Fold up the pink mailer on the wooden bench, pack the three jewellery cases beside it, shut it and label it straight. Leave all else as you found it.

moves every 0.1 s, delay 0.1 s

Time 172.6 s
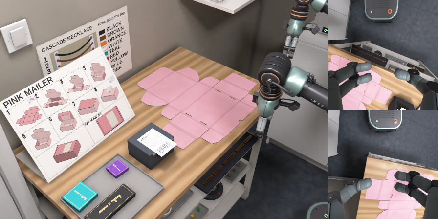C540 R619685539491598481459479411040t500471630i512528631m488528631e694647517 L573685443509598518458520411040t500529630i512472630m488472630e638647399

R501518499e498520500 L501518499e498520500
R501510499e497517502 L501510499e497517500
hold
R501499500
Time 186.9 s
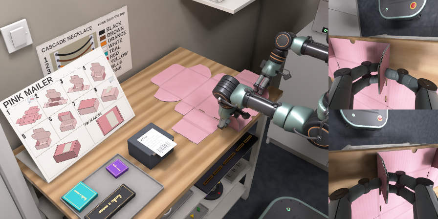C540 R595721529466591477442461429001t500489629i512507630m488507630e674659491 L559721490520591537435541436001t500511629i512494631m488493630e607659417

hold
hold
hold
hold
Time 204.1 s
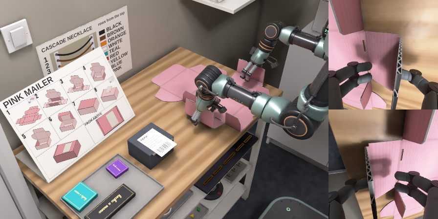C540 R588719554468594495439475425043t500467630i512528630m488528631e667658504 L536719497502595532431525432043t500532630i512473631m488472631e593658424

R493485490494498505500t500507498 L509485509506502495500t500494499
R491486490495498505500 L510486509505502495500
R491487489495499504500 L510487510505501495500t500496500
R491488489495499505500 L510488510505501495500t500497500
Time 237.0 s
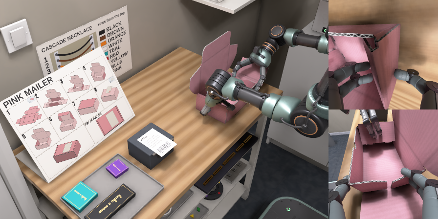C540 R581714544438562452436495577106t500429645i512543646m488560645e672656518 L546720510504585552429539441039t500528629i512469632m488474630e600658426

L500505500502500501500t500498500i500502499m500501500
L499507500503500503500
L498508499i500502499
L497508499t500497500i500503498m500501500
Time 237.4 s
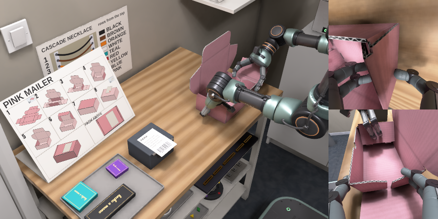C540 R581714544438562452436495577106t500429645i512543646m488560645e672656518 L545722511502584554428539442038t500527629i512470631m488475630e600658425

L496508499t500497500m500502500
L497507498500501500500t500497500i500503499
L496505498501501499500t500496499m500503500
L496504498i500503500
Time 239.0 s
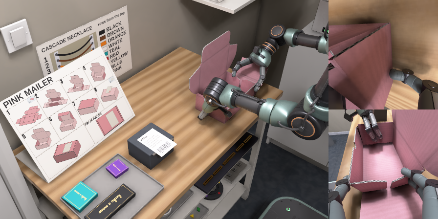C540 R581714544437562453437494577105t500429645i512543646m488558646e672657518 L543725510503583555428540443025t500519628i512475630m488479630e597658424

L499502498504501500500t500491496i500508497m500510496
L499500498507502500500
L498498499511505498500t500492497i500509497m500511496
L498496500515507496500
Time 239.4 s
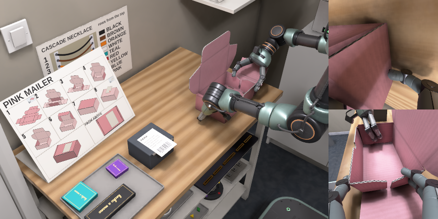C540 R581714544437561453437494577105t500429645i512543646m488558646e672657518 L543725510504579561427544449021t500517626i512476630m488480630e596659422

L497494501517508496500t500491497i500510496m500512494
L498493501518509496500
L498494501518510496500t500488495m500512493
L498495501517509496500
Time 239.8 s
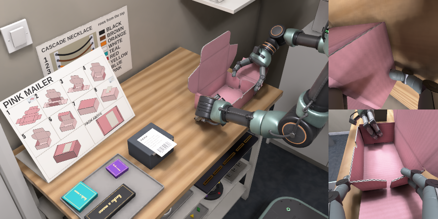C540 R581714544437562453437495577104t500429645i512543646m488558646e672657518 L542723510516564575425557468023t500519627i512476630m488480632e589658417

L499500501512506498500t500486494i500512494m500513491
L501505501507503499500
L503508501t500487496i500515494m500515490
L504511502
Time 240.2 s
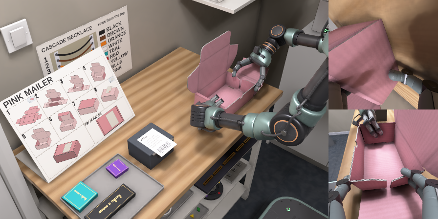C540 R581714544437562453437495577104t500429645i512543646m488558646e672657518 L541723511522555581426563478024t500518625i512474630m488480632e583657418

L505513502t500487495i500516494
L505515502
L506517502
L506518502
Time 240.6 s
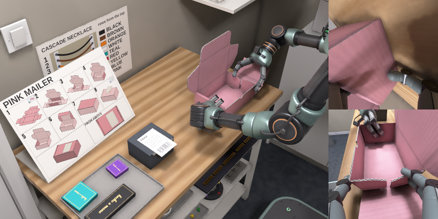C540 R582713544437562453437495578104t500430645i512543646m488558646e672656518 L541723511523555580426563478020t500516624i512475627m488483630e582657419

Lt500491500i500512499m500508496
Rm500492501 Lt500494501m500507496
L508514501t500496503i500510500m500506497
Lt500498504i500509500m500504497
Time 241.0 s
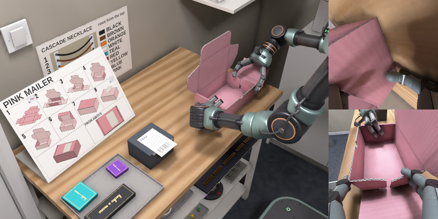C540 R582714544437562453437495578104t500429645i512543646m488558646e672657518 L541724512522555581426563478017t500514622i512474627m488484630e582657420

L508513501t500500504i500506501m500502499
L507507499t500500502i500503500m500501500
L506499498t500501500i500501499m500500499
L505492498500500501500t500502501i500500499m500499500
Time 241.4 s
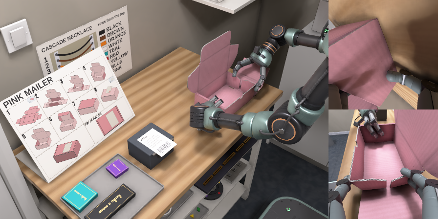C540 R581714544437562453437495578103t500430645i512542646m488557646e672657518 L541724512523555581425563478019t500514622i512472628m488483630e582657419

L503486498496497502500t500503501i500498501m500497499
L503487499492495503500t500504501i500496504m500496500
L504493498487493503500t500511504i500493507m500487500
L503495498485492502500t500513506i500496504m500489501
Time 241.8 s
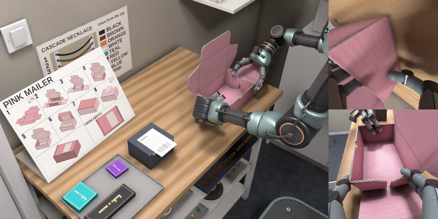C540 R581714544437562453437495577103t500430645i512542646m488557646e672657518 L542720511517563576425558468026t500518623i512470630m488480630e588658416

Rt500504500i500499500m500490501 L503493498485493502500t500512505i500499499
L502482496485495500500t500506503i500503497
L502471495485496497500
L503465495488497494500t500501501
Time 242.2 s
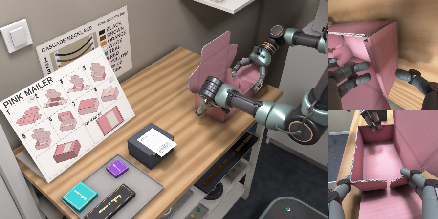C540 R581714544437562453437495577100t500432645i512542646m488557646e672657518 L543715509510579560429548449044t500531629i512469631m488470631e595659420

L505463497490499492500
R501501498 L511467505497501489500
L519476516504503485500
L524482524508504484500
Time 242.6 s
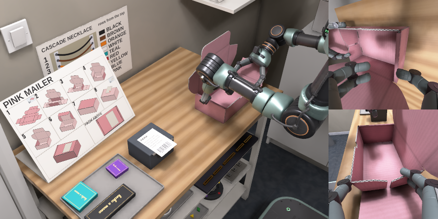C540 R581714544437562453437495577100t500432645i512542646m488557646e672657518 L547701510521582553436552444045t500532630i512470630m488470631e594658425

L526487528508503484500
L525495528508503485500
L522504524508502486500
L516519517506501491500
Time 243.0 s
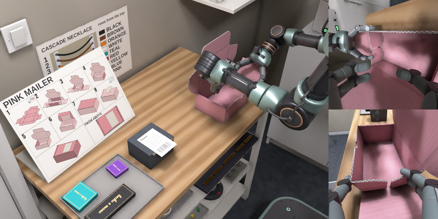C540 R581714544437561453437495577100t500432645i512541646m488556646e672657518 L559697524543566561450574455045t500532630i512470630m488470631e591656432

L509533510504501496500
L505541505502500500500
L502543501500500503500
L501532499499500504500
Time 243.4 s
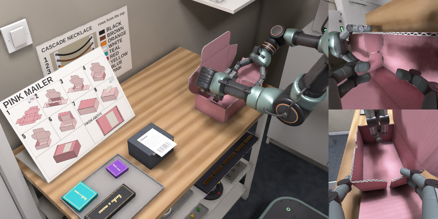C540 R581714544437562453437494577100t500432645i512541646m488556646e672657518 L562711527545563563452577458045t500532630i512470630m488470631e590655434

L501522498499499504500
L501511499499499503500
hold
L500500499
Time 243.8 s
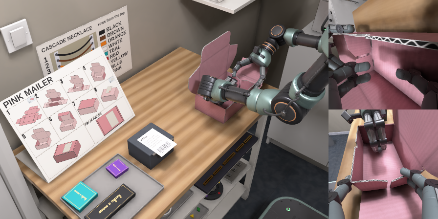C540 R581714544437562453437494577100t500432645i512542646m488556646e672657518 L562720527542566562449574456044t500531630i512470630m488470631e589654435

hold
L500500499t500501500
L500502499
L500504499
L501505499t500502500
L501506499t500503501
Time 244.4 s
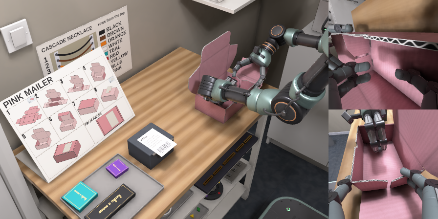C540 R581714544437562453437494577100t500432645i512542646m488556646e672657518 L562720527541567562448573456042t500529629i512470630m488470631e588654436

Lt500505501
Lt500506502
hold
Lt500507503
R500500499 Lt500508503
R502494500t500501501i500505501m500495501 L501505500t500509503
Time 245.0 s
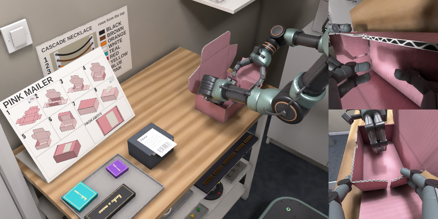C540 R581714544437562453437495577099t500433645i512542646m488556646e672657518 L562721527541567562448572455041t500528628i512470630m488470631e589654436

R505486502t500499500i500515501m500504501 L501506500t500509503
R507477505t500497500i500524500m500514500 Lt500510503
R509469507i500521499m500515500 Lt500511503
R510466508 L501505499
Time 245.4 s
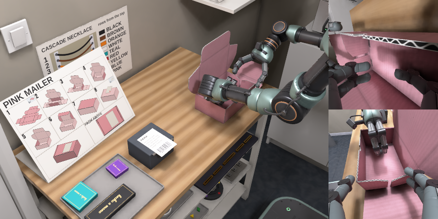C540 R583708545437562452436495577108t500432645i512555648m488559647e675657518 L562721527540568562448572455041t500528629i512470630m488470631e588654436

R509464507 Lt500512503
R508464506
R507465505t500501500 Lt500512502
R505473504
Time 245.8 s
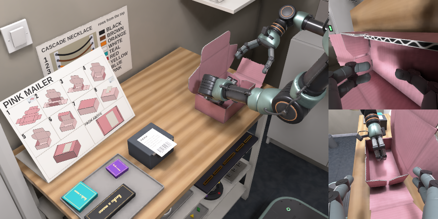C540 R588692548438562452436495577120t500430645i512567647m488568647e681656522 L562720527540568562448572455043t500530629i512470630m488470631e589654436

R503482502
R500491501
R499496500
L500506498
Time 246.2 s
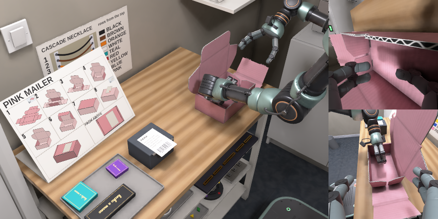C540 R590684549438562452436495577120t500431645i512567647m488568647e684655524 L562720527540567562448573455044t500531629i512470630m488470631e589654436

hold
Lt500510502
hold
R499500499
R499500498
Lt500509502
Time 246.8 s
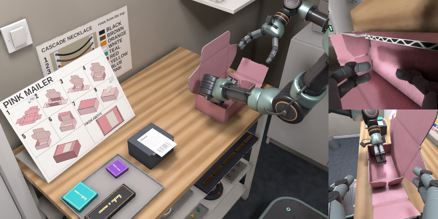C540 R590684549438561452436496577120t500431645i512567647m488568647e684655525 L562720527541567562448573455044t500531629i512470630m488470631e589654436

R499499499
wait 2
Rt500499500i500501500
Rt500498500i500502500m500501500 Lt500508502
Rt500496500i500504500m500504500
Rt500495500i500505500m500505500
Ri500504500m500504500
hold
Lt500508502
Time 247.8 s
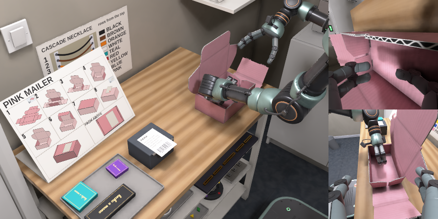C540 R590684549438561452436496577126t500425645i512574646m488574646e684655524 L562720527541567562448573455044t500531629i512470630m488470631e589654436

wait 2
R501500503502497501500t500509500i500492500m500492500
R503500507505494503500t500513500i500487500m500488500 Lt500507502
R504500511507492505500t500512500i500488500m500488500
R505500514509489506500t500509500i500489500m500489500
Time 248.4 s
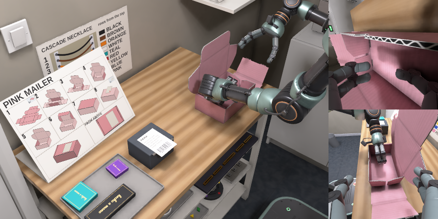C540 R591684551438562451432490573112t500435646i512564647m488564647e685654527 L562720527541567562448573455043t500530629i512470630m488470631e589654436

R506499514510488506500t500506500i500488500m500489500
R506500514511488506500t500506500i500488500m500489500
R505500513510488506500t500506500i500488500m500489500
R504500512510488507500t500507500i500488495m500489497
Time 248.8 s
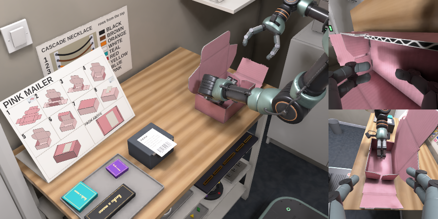C540 R593684557441563450423475559093t500443646i512552647m488553647e685652531 L562720527540567562448572455043t500530629i512470630m488470631e589654436

R505501512510488507500t500507500i500488491m500489493
R505501511511488506500t500508500i500487485m500488487
R504500510510488506500t500509497i500489488m500488486
R504501510510488506500t500509493i500496493m500490490
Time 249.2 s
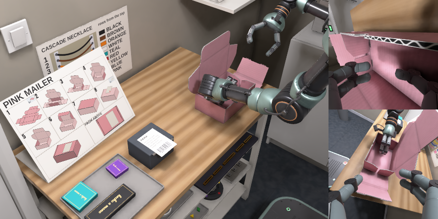C540 R596684562444565449418459539070t500451646i512536638m488538640e684650535 L562720527540567562448572455043t500530629i512470630m488470631e589654436

R504501510510488506500t500509490i500497497m500496495
R504501510511488506500t500512487i500498499m500497499
R503501509511488507500t500511490
R503501508510488507500t500505500m500498500
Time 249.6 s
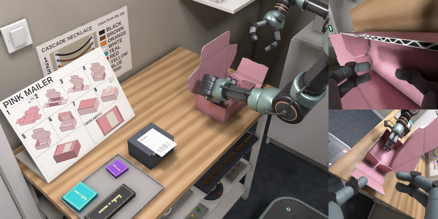C540 R598685567447568449417447516049t500463636i512530631m488530630e683649538 L562720527540568562448572455043t500530629i512470630m488470631e589654436

R503502507510488506500t500494505i500499500m500499500
R503502507510488506500t500498500
R503502506510488506500t500502495
R503502506510488506500t500505494
